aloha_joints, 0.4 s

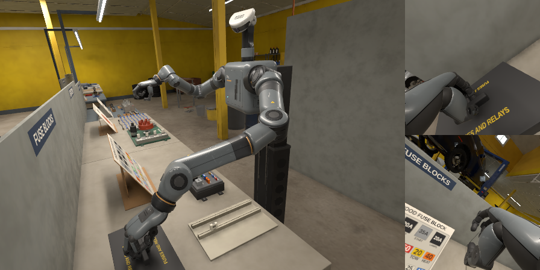R joints 23 61 -17 129 28 -72 52, 603 -246 433, 40 1 -92, 92 0 40, 13, tips 17 26 108, 26 67 109, 6 44 75, -13 41 67. L joints 26 62 -32 67 54 -38 24, 650 559 156, 7 2 -100, -97 -25 -7, 7, tips 16 -36 122, 25 -60 125, 6 -60 124, -13 -40 59. Torso joints 805. Base. Camera 587 1027 626, -24 -91 -33, -96 28 -6
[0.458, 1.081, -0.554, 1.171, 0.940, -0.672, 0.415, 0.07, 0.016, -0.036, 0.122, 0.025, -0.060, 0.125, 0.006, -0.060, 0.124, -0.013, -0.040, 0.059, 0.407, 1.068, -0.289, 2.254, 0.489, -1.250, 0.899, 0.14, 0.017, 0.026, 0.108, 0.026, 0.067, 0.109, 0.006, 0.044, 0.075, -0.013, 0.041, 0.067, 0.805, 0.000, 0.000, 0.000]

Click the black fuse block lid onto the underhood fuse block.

[0.228, 1.174, -0.467, 1.582, 0.721, -0.767, 0.739, 0.00, 0.025, -0.080, 0.094, 0.023, -0.034, 0.113, 0.006, -0.037, 0.111, -0.013, -0.041, 0.057, 0.407, 1.068, -0.289, 2.254, 0.489, -1.250, 0.899, 0.14, 0.017, 0.026, 0.108, 0.026, 0.067, 0.109, 0.006, 0.044, 0.075, -0.013, 0.041, 0.067, 0.805, 0.000, 0.000, 0.000]
